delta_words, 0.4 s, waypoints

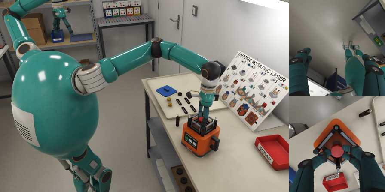R 239 607 724, 0 100 2, 15 -2 99, 26, tips 0 -22 145, 12 21 147, -12 21 146. L -510 382 1313, 0 100 0, 82 0 -57, 126, tips 0 75 145, 12 -74 147, -12 -74 147. Base. Camera 772, -2 55 83, 100 3 0

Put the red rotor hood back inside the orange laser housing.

R down 9 close 15t500508497i500493498m500495498 L right 0 B500500500
